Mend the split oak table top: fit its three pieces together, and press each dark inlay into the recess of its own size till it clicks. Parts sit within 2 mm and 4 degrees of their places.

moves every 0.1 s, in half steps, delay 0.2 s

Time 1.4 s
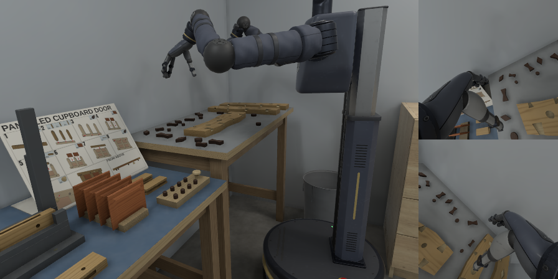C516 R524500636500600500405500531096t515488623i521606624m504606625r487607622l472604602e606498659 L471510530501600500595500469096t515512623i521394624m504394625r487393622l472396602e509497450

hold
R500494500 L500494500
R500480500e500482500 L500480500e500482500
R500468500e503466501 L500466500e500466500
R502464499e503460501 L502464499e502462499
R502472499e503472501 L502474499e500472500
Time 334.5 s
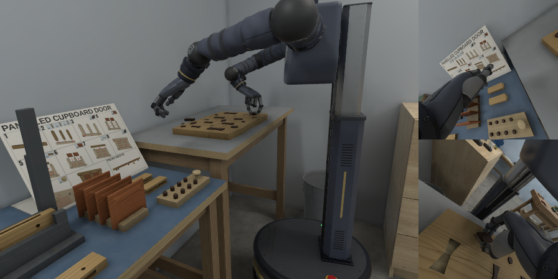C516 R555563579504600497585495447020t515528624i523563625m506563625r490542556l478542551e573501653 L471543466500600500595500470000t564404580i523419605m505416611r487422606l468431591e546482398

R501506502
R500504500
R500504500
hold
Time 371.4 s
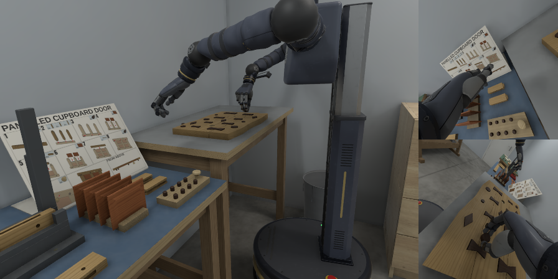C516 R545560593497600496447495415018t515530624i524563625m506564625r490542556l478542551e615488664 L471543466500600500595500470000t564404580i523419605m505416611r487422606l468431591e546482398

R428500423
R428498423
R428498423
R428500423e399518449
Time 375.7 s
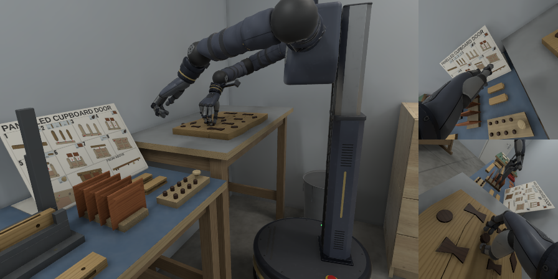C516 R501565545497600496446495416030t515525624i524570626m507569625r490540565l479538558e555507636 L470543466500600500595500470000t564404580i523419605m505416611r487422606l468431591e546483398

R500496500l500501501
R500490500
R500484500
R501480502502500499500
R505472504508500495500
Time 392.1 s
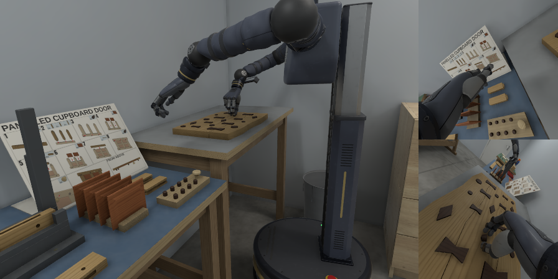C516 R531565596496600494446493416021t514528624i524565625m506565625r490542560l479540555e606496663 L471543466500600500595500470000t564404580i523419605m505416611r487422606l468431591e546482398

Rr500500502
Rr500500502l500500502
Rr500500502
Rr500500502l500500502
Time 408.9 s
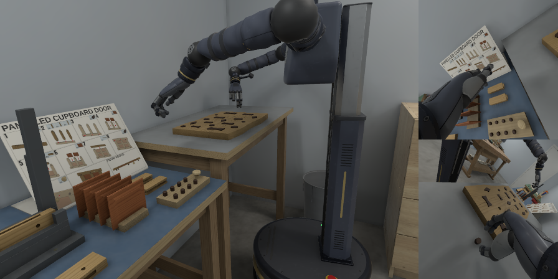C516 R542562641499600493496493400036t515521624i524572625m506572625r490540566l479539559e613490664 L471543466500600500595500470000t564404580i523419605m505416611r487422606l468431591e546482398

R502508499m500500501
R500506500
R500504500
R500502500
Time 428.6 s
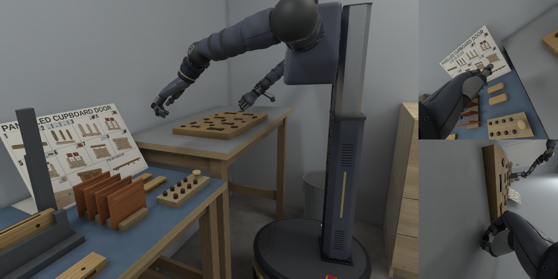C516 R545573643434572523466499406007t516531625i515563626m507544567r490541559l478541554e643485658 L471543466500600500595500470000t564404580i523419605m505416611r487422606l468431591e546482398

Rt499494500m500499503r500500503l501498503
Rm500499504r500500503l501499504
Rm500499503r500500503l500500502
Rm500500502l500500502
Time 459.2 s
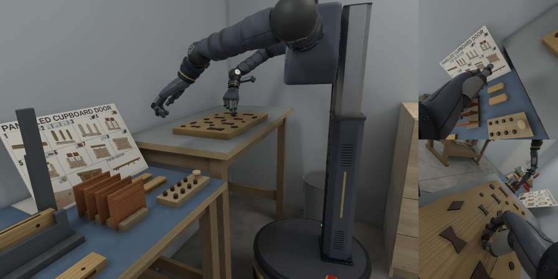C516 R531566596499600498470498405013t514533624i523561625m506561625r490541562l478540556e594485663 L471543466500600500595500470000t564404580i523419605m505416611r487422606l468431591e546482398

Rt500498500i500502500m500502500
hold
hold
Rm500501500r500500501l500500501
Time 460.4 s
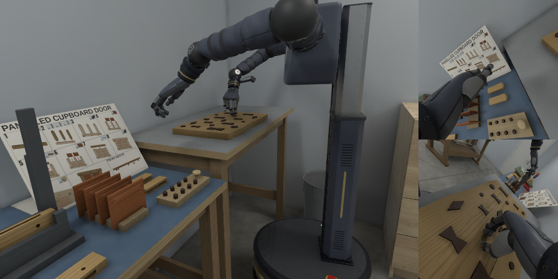C516 R531566596499600498470498405018t514530624i523564626m506563625r490541565l479540558e594485663 L471543466500600500595500470000t564404580i523419605m505416611r487422606l468431591e546482398

hold
hold
hold
hold
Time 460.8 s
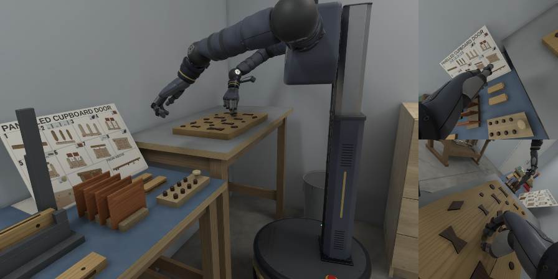C516 R531566596499600498470498405018t514530624i523564626m506563625r490540566l478539559e594485663 L471543466500600500595500470000t564404580i523419605m505416611r487422606l468431591e546482398

hold
hold
hold
hold
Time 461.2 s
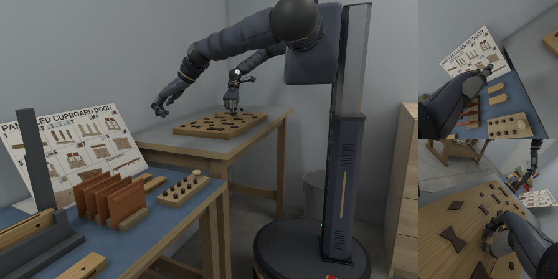C516 R531566596499600498470498405018t514530624i523563626m506563625r490540566l478539559e594485663 L471543466500600500595500470000t564404580i523419605m505416611r487422606l468431591e546482398

hold
hold
hold
hold
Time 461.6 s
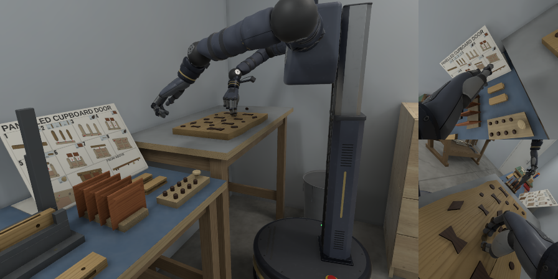C516 R531566596499600498470498405018t514530624i523564626m506563625r490540566l478539559e594485663 L471543466500600500595500470000t564404580i523419605m505416611r487422606l468431591e546482398

hold
hold
hold
hold
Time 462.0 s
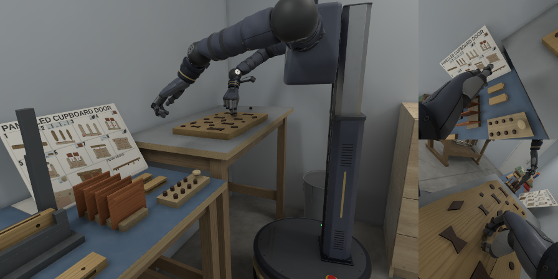C516 R531566596499600498470498405018t514530624i523564626m506563625r490540566l478539559e594485663 L471543466500600500595500470000t564404580i523419605m505416611r487422606l468431591e546482398

hold
hold
hold
hold
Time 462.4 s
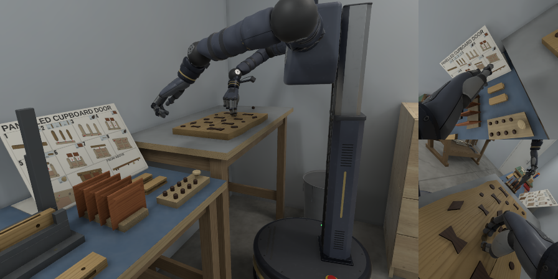C516 R531566596499600498470498405018t514530624i523563626m506563625r490540566l478539559e594485663 L471543466500600500595500470000t564404580i523419605m505416611r487422606l468431591e546482398

hold
hold
hold
hold
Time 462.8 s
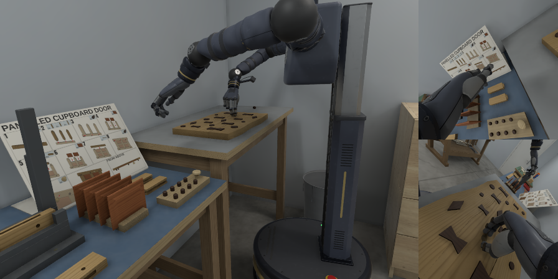C516 R531566596499600498470498405018t514530624i523564626m506563625r490540566l478539559e594485663 L471543466500600500595500470000t564404580i523419605m505416611r487422606l468431591e546482398

R504484507499502498500
R508470516499504496500
R515466533499508496500
R521468546498512494500
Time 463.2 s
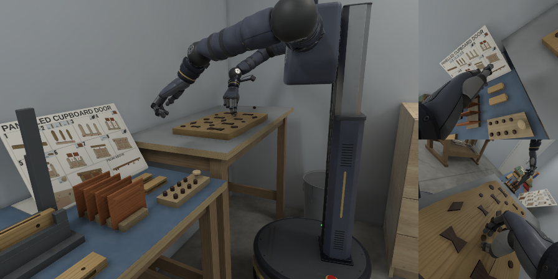C516 R532563597500600498469498405018t514530624i523564626m506563625r490540566l478539559e595484663 L470543466500600500595500470000t564404580i523419605m505416611r487422606l468431591e546482398

R520476545497510495500
R514484532497506495500
R505492516499504496500
hold
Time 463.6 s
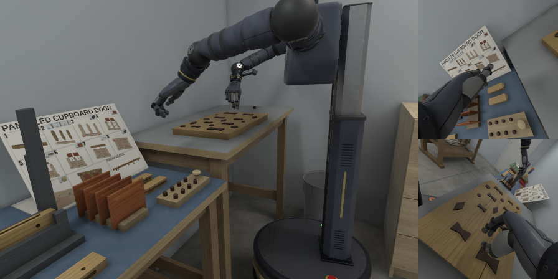C516 R536557605503600496462498407018t514530624i523563626m506563625r490540566l478539559e605483665 L471543466500600500595500470000t564404580i523419605m505416611r487422606l468431591e546482398

hold
hold
hold
Rt500496501i500506501m499497498
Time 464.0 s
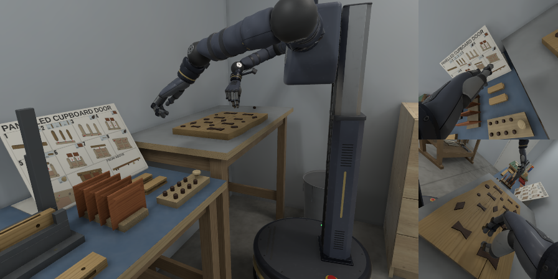C516 R536557606505600496461498408018t514530624i523563626m506563625r490540566l478539559e607482665 L470543466500600500595500470000t564404580i523419605m505416611r487422606l468431591e546482398

Rt500483503i498520503m499486486
Rt500469501i495533500m499482468
Rt501465498i496533497m500486459
Rt501474496i494521495m501494469
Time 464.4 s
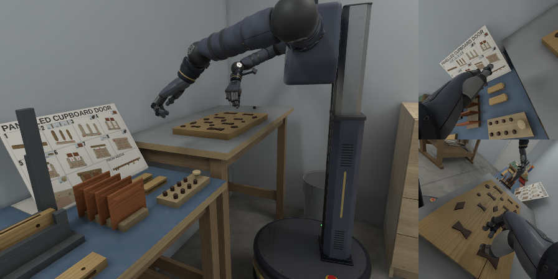C516 R536557606505600496461498408031t514519626i522578628m506553615r490540566l478539559e607482665 L470543466500600500595500470000t564404580i523419605m505416611r487422606l468431591e546482398

Rm501499486
Rm501499494
Rm500501496
hold
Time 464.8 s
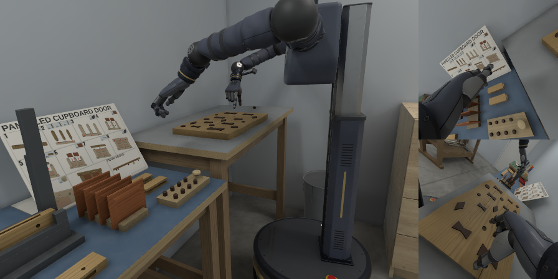C516 R536557606505600496461498408069t515488623i516602625m506543578r490540566l478539559e607482665 L471543466500600500595500470000t564404580i523419605m505416611r487422606l468431591e546482398

hold
hold
R509496521498504497500t500512501i500494500
R520494545496510493500t500517501i500489500
R529494567496516491500t500516501
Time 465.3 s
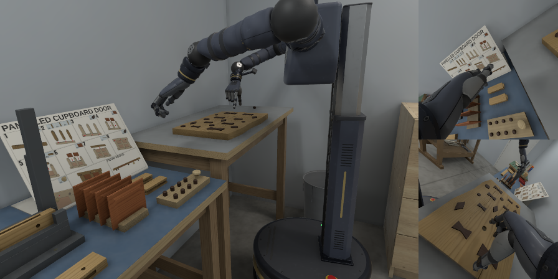C516 R536557606505600496461498408070t515487623i515601625m506544575r490540566l478539559e607482665 L471543466500600500595500470000t564404580i523419605m505416611r487422606l468431591e546482398

R535498582494520487500t500514500i500490499
R538500587491520487500t500513500i500488500
R538500587491520487500t500512500i500487500
R536502588493520486500t500510500i500487500
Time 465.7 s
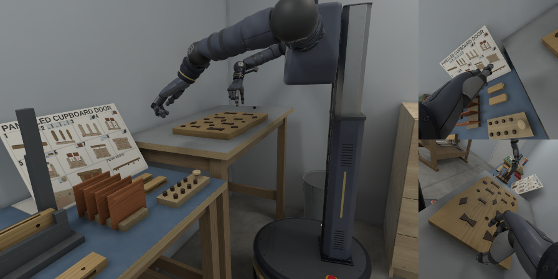C516 R542556620511599492451498413045t515507624i516589625m506544575r490540566l478539559e618482665 L471543466500600500595500470000t564404580i523419605m505416611r487422606l468431591e546482398

R538502590491520487500t500499500i500499500
R539500589491520487500t500501500i500498500m500500498r500500499l501500499
R539500589491520487500i500497500m500499500r500501500l501500500
R536502588490520488500t500504500
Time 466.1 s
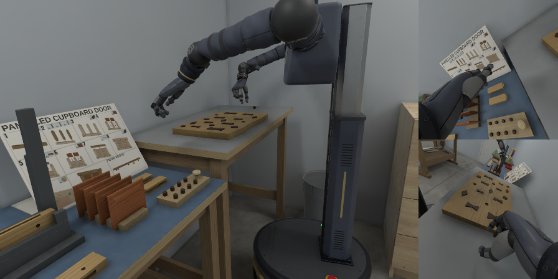C516 R551556639519597482438498422026t515518624i516574625m506544575r490540566l478539559e627482663 L470543466500600500595500470000t564404580i523419605m505416611r487422606l468431591e546482398

R538502587490520488500t500505500i500496500m500500501r500500501l500500501
R539502589488520489500i499498500
R539502589488520489500i500498500m500501499r500500499l500500499
R538506587489520490500t500502500i500499500m500501500r500500499l500501500
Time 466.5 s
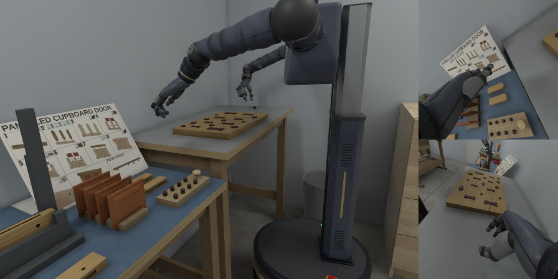C516 R560556658524593471426498432022t515520624i516572625m506543574r490540566l479539559e630482663 L471543466500600500595500470000t564404580i523419605m505416611r487422606l468431591e546482398

R537514586489520490500t500502500i500497500m500500499l500500499e459504507 Le500502500
R535532580489518490500t499500500i499500500m500500501l500500501e441514505
R526546569493514493500t499500500r500500501e431534504
R518554538497508495500e446540502
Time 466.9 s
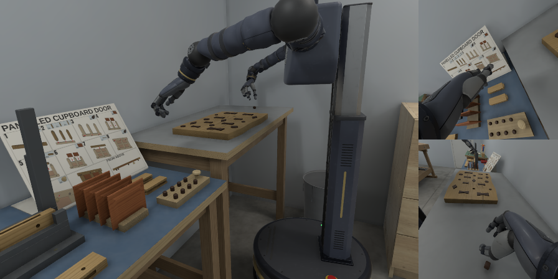C516 R569557677525587458416498445018t515523624i516570625m506544574r490540566l479539559e625484664 L471543466500600500595500470000t564404580i523419605m505416611r487422606l468431591e546482398

R506546513e470534498
R503526501500500500500
R502508499
hold
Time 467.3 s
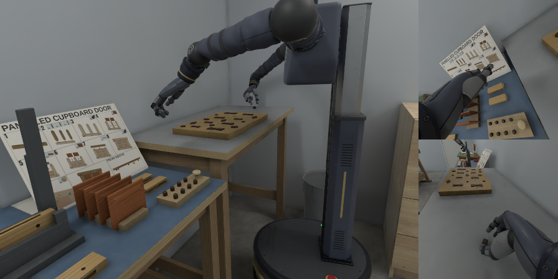C516 R572567687525585453413498451019t515523624i515571625m506544574r490540566l478539560e613491664 L470543466500600500595500470000t564404580i523419605m505416611r487422606l468431591e546482398

hold
R498512501
R498522504500496500500
R497524502e481528493
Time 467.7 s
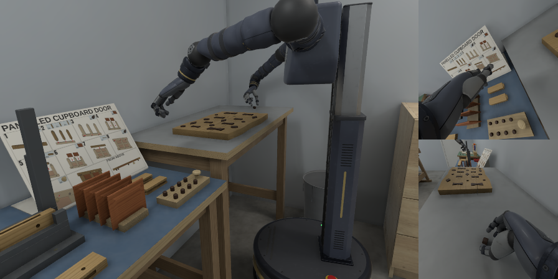C516 R572568686525585453413498451019t515523624i515571625m506544574r490540566l478539560e612492664 L471543466500600500595500470000t564404580i523419605m505416611r487422606l468431591e546482398

R498518501
R502510499
hold
hold
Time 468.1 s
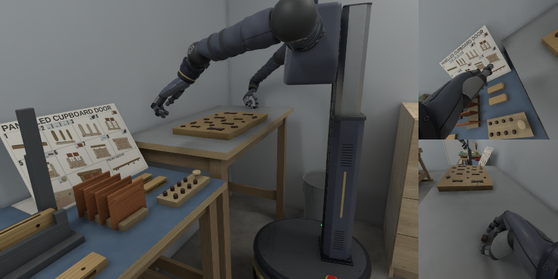C516 R572573687525585453414498450019t515523624i515571625m506544574r490540566l478539560e609497663 L470543466500600500595500470000t564404580i523419605m505416611r487422606l468431591e546482398

R500502500
hold
hold
Rt499504500i500496500
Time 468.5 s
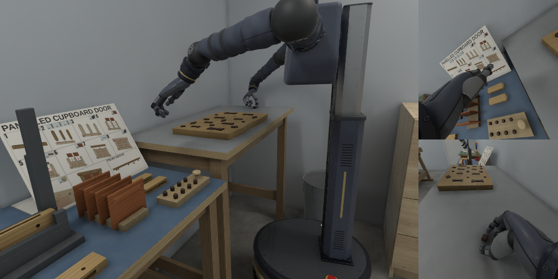C516 R572573687525585453414498450019t515523624i515571625m506544574r490540566l478539560e609497663 L471543466500600500595500470000t564404580i523419605m505416611r487422606l468431591e546482398

Rt500509500i501491500
Rt500505499i501495499m500500499r500500499l501500499
Rt500510498i501491498m500500497r500500497l501500497
Rt500513496i501488496
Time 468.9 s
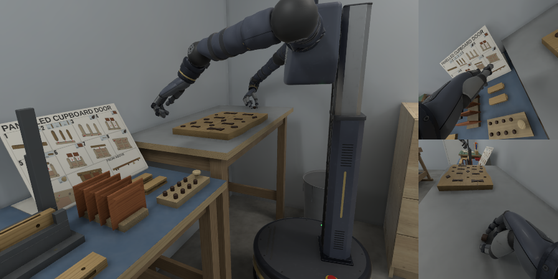C516 R572573687526585453414498450011t516528625i515565626m506544574r490540566l478539560e608497663 L471543466500600500595500470000t564404580i523419605m505416611r487422606l468431591e546482398

Rt500511497m500500497r500500497l501500497
Rt500505499i501495499m500500497r500500497l501500497
Rm500500497r500500497
Rt500506499i501494499m500500497r500500497l500500498
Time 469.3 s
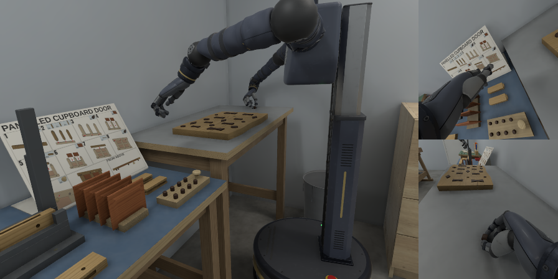C516 R572573687525585453414498450005t516533623i516561624m506544571r490540563l479539556e609497663 L471543466500600500595500470000t564404580i523419605m505416611r487422606l468431591e546482398

Rm500500497r500500497l500500498
Rt501508498i501493498m500500497l500500498
R500496500i501491498m500500497r500501498l500501498
R500476500t501509498m500500497r500501498
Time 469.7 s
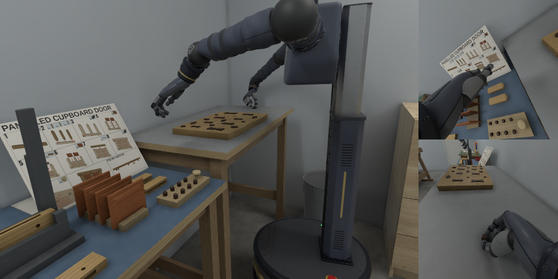C516 R572573687525585453414498450005t516532624i516561625m506544567r490540559l479539553e609497663 L471543466500600500595500470000t564404580i523419605m505416611r487422606l468431591e546482398

R499456496503500501500i501491497
R492448477508494504500t501510498i501490497m500501498r499501499l500501499
R483450456513488508500t501511497
R475454440518484512500r500501499l500501499
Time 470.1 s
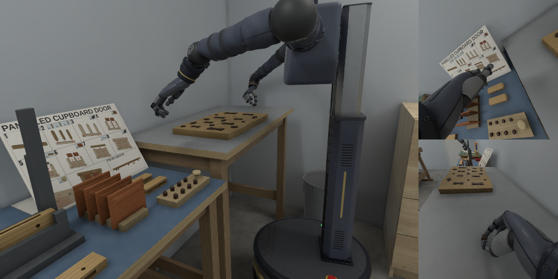C516 R572567686525586455414499449005t516532624i516560625m507544564r490541557l479540552e613493664 L470543466500600500595500470000t564404580i523419605m505416611r487422606l468431591e546482398

R466470419524478518500i502489496r500502499
R459484400528474525500t501512496i502488496
R458492391528472527500
R459496390526472528500
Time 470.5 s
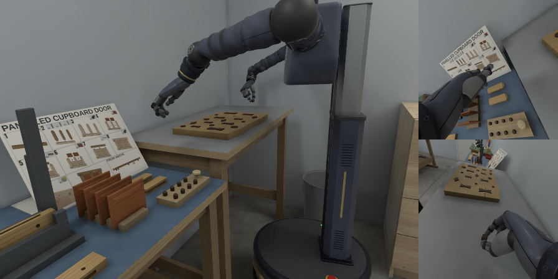C516 R565559672521594473423499437005t516533624i516560625m507545563r490542556l478542551e629483663 L471543466500600500595500470000t564404580i523419605m505416611r487422606l468431591e546482398

R459500393524470530500
R460500395525470531500
R460500395522472533500
R461500397519472533500
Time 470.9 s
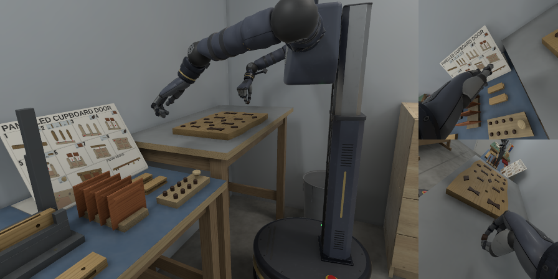C516 R555559649503600496439499421005t516533624i516560625m507545563r490543556l478542551e637480661 L471543466500600500595500470000t564404580i523419605m505416611r487422606l468431591e546482398

R461502397517472534500
R462502398516472535500
R462502398514470536500
R463502400512472537500
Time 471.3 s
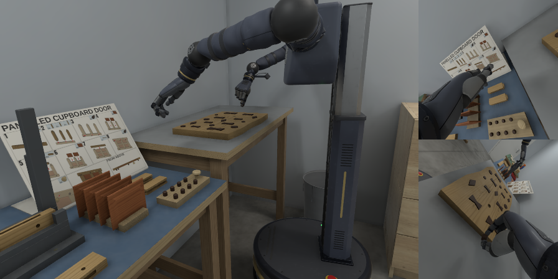C516 R545559627476597510457499409005t516533624i516560625m507545563r490543556l478542551e636481661 L471543466500600500595500470000t564404580i523419605m505416611r487422606l468431591e546482398

R461504401511472538500
R460504402509472539500
R460508402507470541500
R466514412504474536500
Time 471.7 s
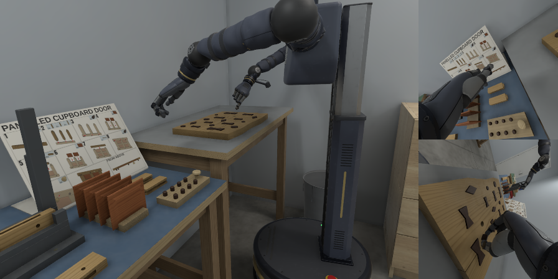C516 R536559605448585510479499402005t516533624i516560625m507545563r490543556l478542551e626485663 L471543466500600500595500470000t564404580i523419605m505416611r487422606l468431591e546482398

R480522444503484522500
R491526475500492512500
R496522493
R498516501
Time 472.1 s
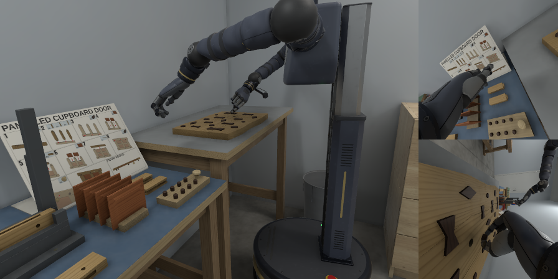C516 R529562589430572503495499400005t516533624i516560625m507545563r490543556l478542551e614495663 L470543466500600500595500470000t564404580i523419605m505416611r487422606l468431591e546482398

R501510502
R501506502
hold
R500502500
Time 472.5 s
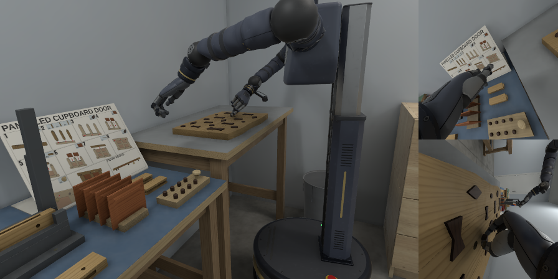C516 R528565588429571502495498400005t516533624i516560625m507545563r490543556l478542551e613498663 L470543466500600500595500470000t564404580i523419605m505416611r487422606l468431591e546482398

hold
hold
Rt501510497i502490497
Rt501507498i501493498
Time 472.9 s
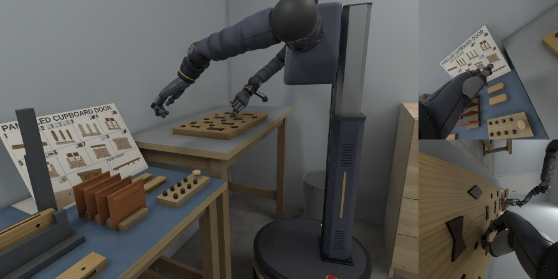C516 R528565588429571502495498400005t516533624i516560625m507545563r490543556l478542551e613498663 L471543466500600500595500470000t564404580i523419605m505416611r487422606l468431591e546482398

Rt501505498i501494498
Rt500504499i500495499m500500501r500500501l500500501
Rt500504499i500496499m500499503r500499502l501499502
Rt500503500i500497499m500499504r500499503l501499503
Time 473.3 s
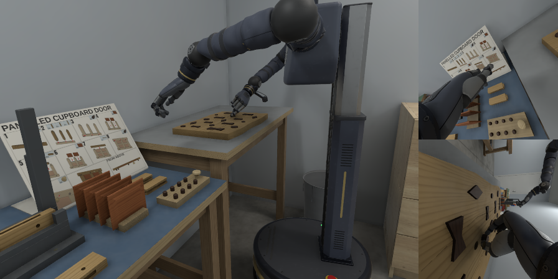C516 R528565588429571502495498400006t516532624i516561625m507545563r490543556l478542551e613498663 L471543466500600500595500470000t564404580i523419605m505416611r487422606l468431591e546482398

Rm500499504r500499503
Ri500498499m500500503r500499503l500499502
Rt500502500r500500501
Rt500501500i500499500m500500499r500500499l500500499
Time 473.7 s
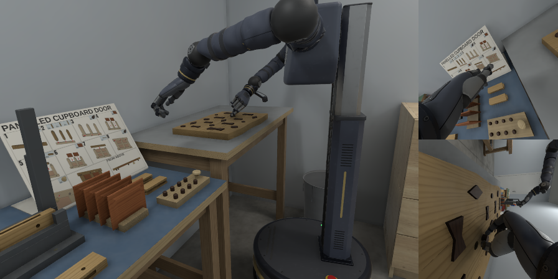C516 R528565589429571502495498400006t515531625i515561625m507544567r490542560l479540554e613498663 L471543466500600500595500470000t564404580i523419605m505416611r487422606l468431591e546482398

Rt500499500i500501500m500500498
Rt500498500i500502500
Rt500496500i500503500
Rt500495500i500504500
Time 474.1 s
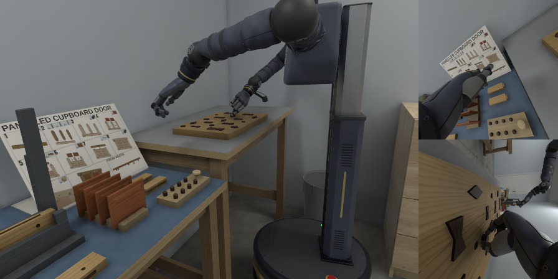C516 R528565589429571502495498400007t515531625i515562625m507544566r490541559l478540553e613498663 L471543466500600500595500470000t564404580i523419605m505416611r487422606l468431591e546482398

Rt500494499i500506500m500499503r500500502l500500502
Rm500498504r500500503
Ri500503500m500498504r500500504l501498503
Rt500499500m500501505l501498503
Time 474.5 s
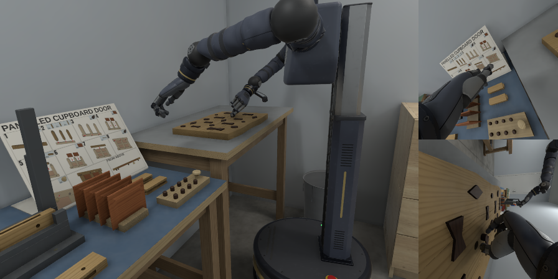C516 R528565589429571502495498400015t515525624i516568625m507543568r490541560l478540554e613498663 L471543466500600500595500470000t564404580i523419605m505416611r487422606l468431591e546482398

Rr500500502
Rr500500502l500500502
Ri499501500
R500498500502500499500m499500501
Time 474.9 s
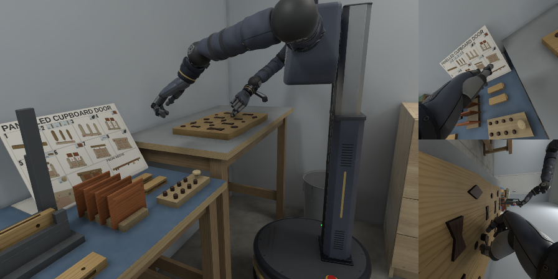C516 R528565589429571502495498400018t515523624i516570625m507543573r490541564l479538558e613498663 L471543466500600500595500470000t564404580i523419605m505416611r487422606l468431591e546482398

R497494499501500494500r500499501l500501501
R496484501498500479500e467470505
R494478502498500463500
R489476502497500452500
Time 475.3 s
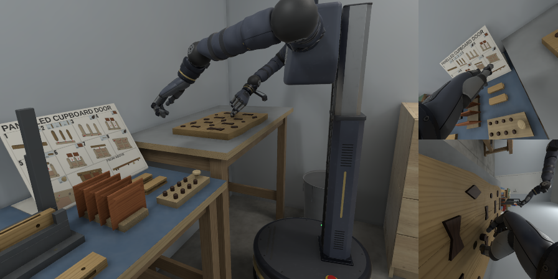C516 R528565588432574502495499400019t515523624i515571625m506543574r490541565l479539559e612498663 L471543466500600500595500470000t564404580i523419605m505416611r487422606l468431591e546482398

R490478499496500443500
R490478499497500440500
R490480499497500440500
R492486498497500447500
